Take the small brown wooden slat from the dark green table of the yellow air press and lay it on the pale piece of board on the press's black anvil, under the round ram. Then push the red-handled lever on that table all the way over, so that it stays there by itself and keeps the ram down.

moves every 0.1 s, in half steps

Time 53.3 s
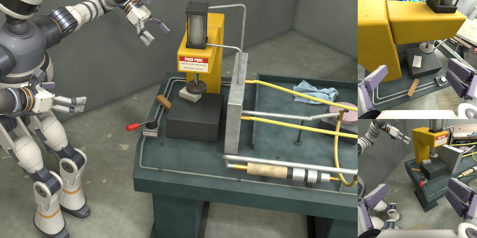C539 R415670491551543574579510440120e319656448 L479682604568558455453487413120e411680682

hold
L500502500499500502500
L500506500494496506500
L502516499485490514500
L503530497477480527500
L503542497468472536500
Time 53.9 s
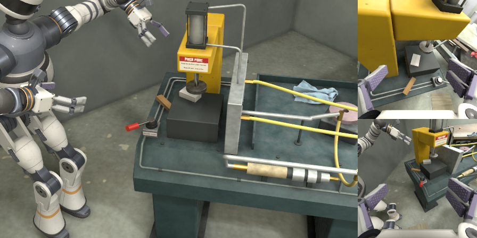C539 R415670491551543574579510440120e319656448 L479685604566560454460475411120e411680682

L501552496461464547500e497492503
L500562500454454555500e495490503
L499570502449446564500e494488505
L497578503447438570500e498490501
L494584505446430574500e498492501
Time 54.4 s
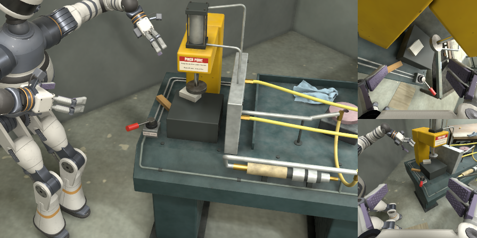C539 R415670491551543574579510440120e319656448 L479701604552571452518436425120e410678683

L493584508448422576500e500492500
L490588512451418579500e499492502
L487586515456416576500e499492502
L486582519461416574500e499494502
L485578521465418569500e500494500
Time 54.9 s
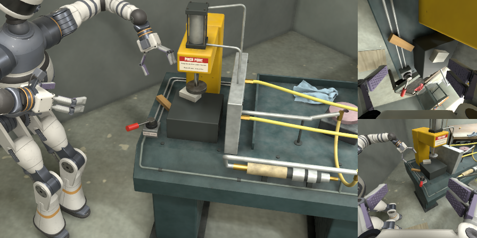C539 R415670491551543574579510440120e319656448 L477720606538579451585450484120e410676683

L485572523471424562500e500494500
L485562521477430554500e499494502
L483554520482438547500e502494501
L487542517486450538500
L492528512490464526500
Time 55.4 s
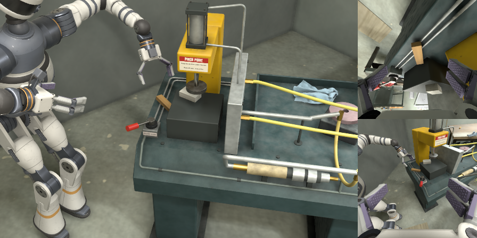C539 R415670491551543574579510440120e319656448 L473737612526584452587501549120e409675684

L495518509495478515500
L499508504498490508500
hold
L500500500
hold
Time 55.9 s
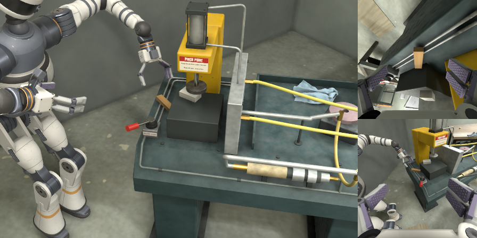C539 R415670491551543574579510440120e319656448 L473739613525585453581509558120e410675683

hold
L504512493501500498460
L508526488502500499460
L512546481502500499460
L515556479
L512552483501500498460
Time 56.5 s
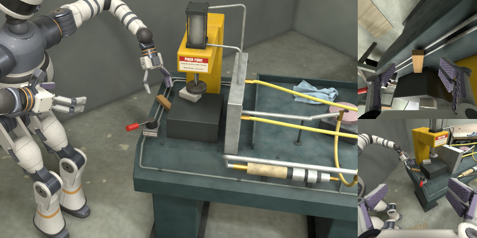C539 R415670491551543574579510440120e319656448 L475747609525585453581508558082e416674681

L507538490501500498475
L502520494
hold
hold
hold
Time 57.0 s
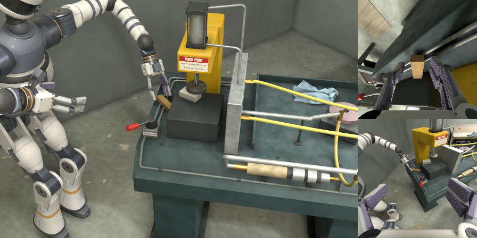C539 R415670491551543574579510440120e319656448 L475752608525585454582507557057e419674679

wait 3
L500500500500500500460
L500500500500500500460
L500500500500500500460
hold
hold
L500500500500500500460
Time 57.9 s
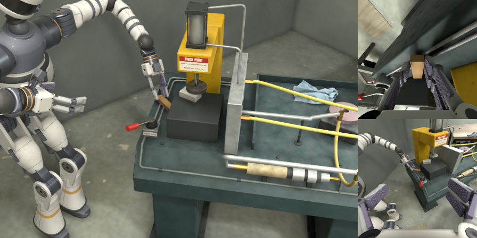C539 R415670491551543574579510440120e319656448 L475752608526585454582507557028e419674679

L500500500500500500490
L500500500500500500490
L500500500500500500490
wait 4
L496490501
L491476502
L487452502
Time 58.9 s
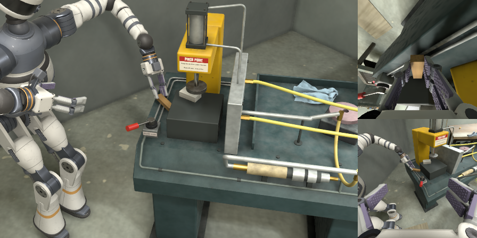C539 R415670491551543575579510440120e319656448 L475750608526585454581507558028e418674680

L484430499
L484412497500498500500
L492402491
L507402483499496498500
L527408475499492496500
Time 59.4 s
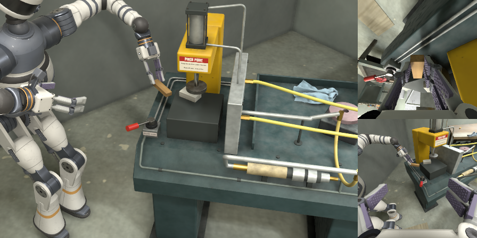C539 R415670491551543575579510440120e319656448 L473729607527585454580506559028e412674683

L553434464498488491500
L576460456498486491500
L583484454497486489500
L577492461499486489500
L557498469498490491500
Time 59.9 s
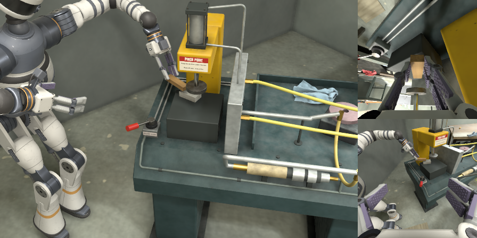C539 R415670491551543574579510440120e319656448 L487720598536582457575502566028e425669675

L539498481500492494500
L520500489
L507500496499498498500
hold
hold
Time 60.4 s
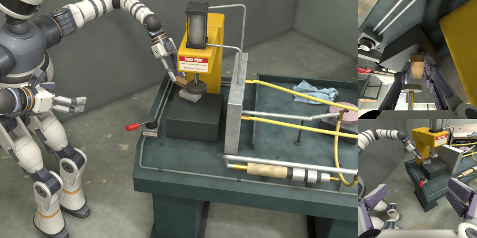C539 R415670491551543574579510440120e319656448 L494720594541581458572500570028e429668672

hold
L509502490
L522504477
L538506464
L545510455
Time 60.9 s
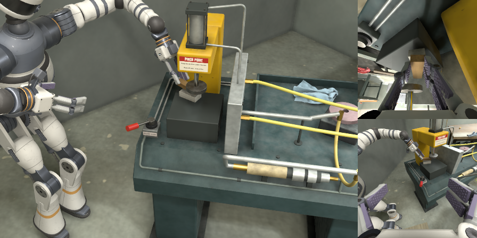C539 R415670491551543574579510440120e319656448 L499721589540581458572501570028e433667668

L536516465
L518520481
L506516494
hold
hold
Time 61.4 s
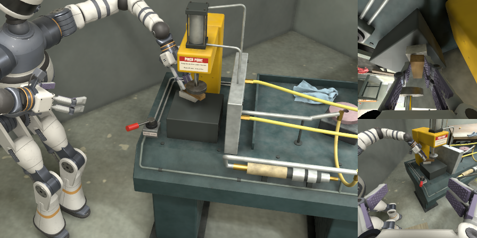C539 R415670491551543574579510440120e319656448 L503724585541581458572500570028e438667662

hold
hold
L500500500500500500521
hold
hold
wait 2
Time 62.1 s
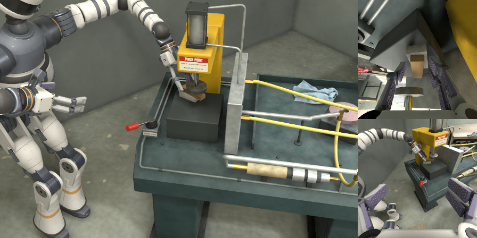C539 R415670491551543574579510440120e319656448 L503724585541581458572500570049e438666662

hold
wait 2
L494492506
L486484512
L469474520
L451472523
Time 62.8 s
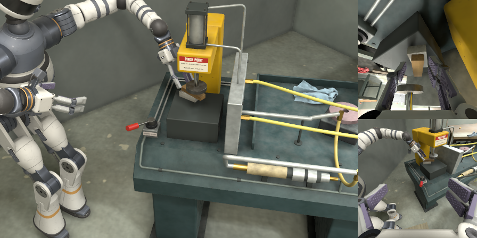C539 R415670491551543575579510440120e319656448 L500721588541581458572500570049e436666665

L435476522
L430484516
L443494508
L461498503
L481500501
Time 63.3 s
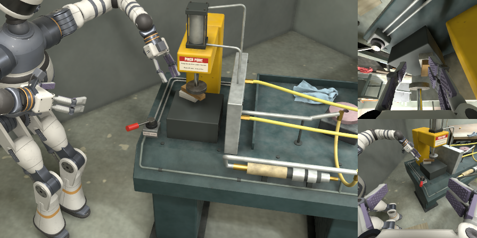C539 R415670491551543575579510440120e319656448 L486718591542581458571500570049e427668673

hold
hold
L500500500
hold
L495500494502500501460
L486504485503498503460
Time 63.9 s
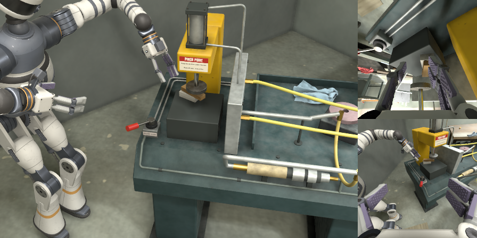C539 R415670491551543574579510440120e319656448 L485717591541581458572500570049e427668673

L471506466505496506460
L454510446506494508500
L438512429510492509500e554486445
L430514422511492512462
L425514417511492512500
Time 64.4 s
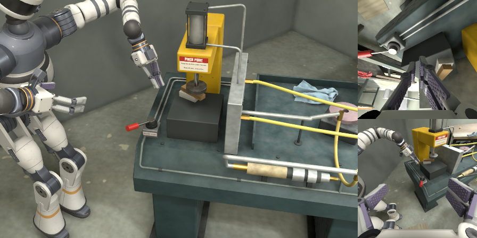C539 R415670491551543574579510440120e319656448 L475720579538585464568500573008e437665663

L424514414509492511500
L424514414511490512500
L425516417510490514500e552482378
L424518414510490514500e543490371
L426524419509492513500
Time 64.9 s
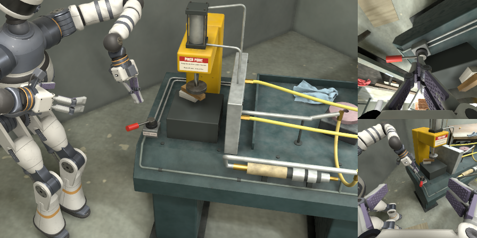C539 R415670491551543574579510440120e319656448 L456723558531592476562500578000e452660634

L434538430507494511500
L446562452504496507500
L465578471503498505500
L484580483e505550468
L505560483498498501500
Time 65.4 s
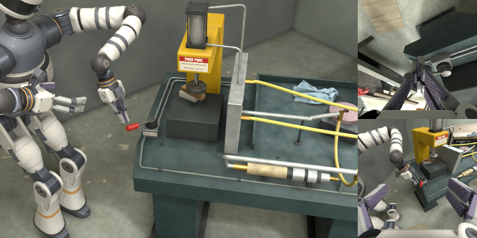C539 R415670491551543574579510440120e319656448 L442738545525595483558499581000e455665614

L520534475498494499500
L531510468497488497500
L531500468497482497500
L538496464494478494500
L546496458494478492500
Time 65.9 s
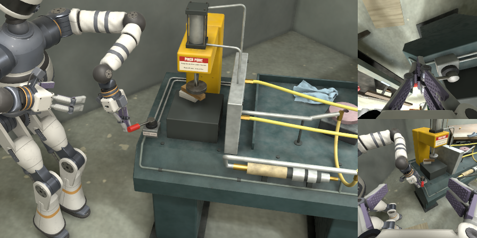C539 R415670492551543574579510440120e319656448 L446743539527595485549500587000e454669607

L546496464494478492500
L542496473496476493500
L543496475496476493500e496508480
L547496477496476493500e496508480
L548496479495478490500e496506484
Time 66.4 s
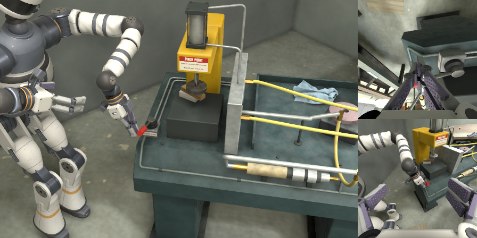C539 R415670491551543574579510440120e319655448 L454744533533594490530499595000e453670600

L549496483495478490500e496504484
L550496488497478491500e496504484
L552496488497476491500
L550496492497478491500
L551494497498478491500
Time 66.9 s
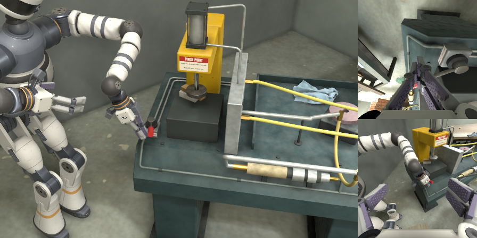C539 R415670491551543574579510440120e319656448 L462744530539592496511500599000e452672595

L550494501498480491500
L548494502498480491500
L543494505498484491500
L538494505500486492500
L524494505500490494500
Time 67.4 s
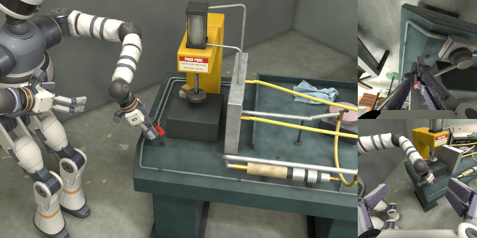C539 R415670491551543574579510440120e319656448 L470744530542591502495500600000e451672593

hold
hold
hold
L508492502501500496540
L496486499501500496540
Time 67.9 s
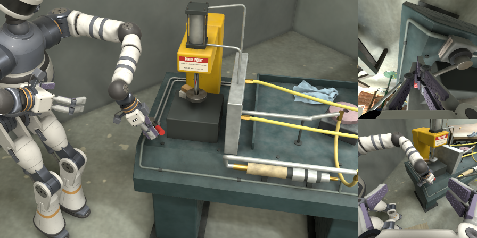C539 R415670491551543575579510440120e319656448 L470744529543590503492500600000e451672592

L478470496501500498540
L462450493501500498540e497478495
L457434491501502498540e497470495
L461424490501500498540e496462493
L469422493500500500540e495458494
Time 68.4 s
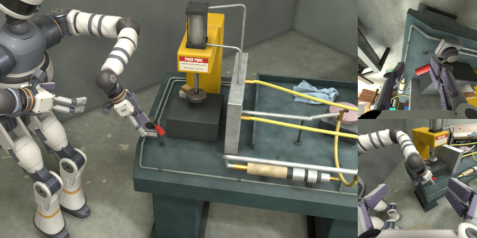C539 R415670491551543575579510440120e319656448 L462730527544590503492500600069e450666590

L473428494500500500540e494462494
L480446496502500501539
L488466498502500501500
L494482498
hold
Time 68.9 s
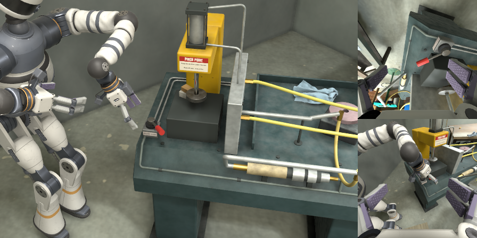C539 R415670491551543575579510440120e319655448 L458720526544590503493500600120e449659589

L500498500
hold
hold
hold
hold
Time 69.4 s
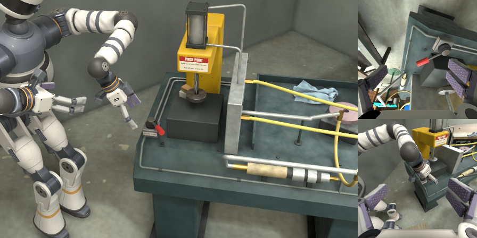C539 R415670491551543575579510440120e319655448 L458720526544590503493500600120e449659589

hold
hold
hold
hold
hold
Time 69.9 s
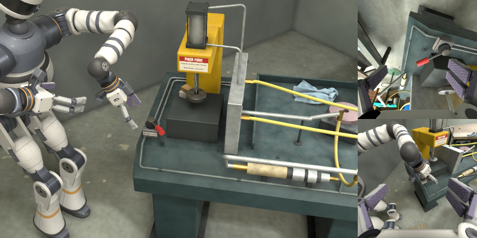C539 R415670491551543574579510440120e319655448 L458720526544590503493500600120e449659589

done
